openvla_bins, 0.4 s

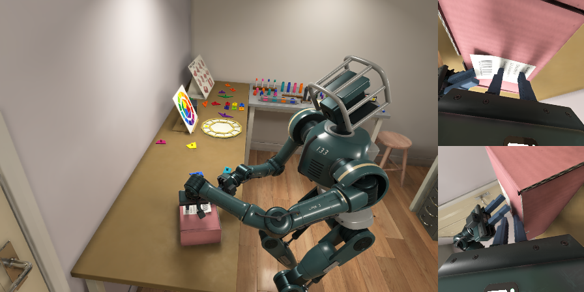R -34 227 1197, -70 51 -49, 21 81 55, 13. L -107 247 1160, -12 54 84, -99 4 -16, 31. Base. Camera 916, 5 -85 -52

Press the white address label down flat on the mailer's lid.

135 125 131 128 128 128 30 136 119 123 128 128 128 72 128 128 128
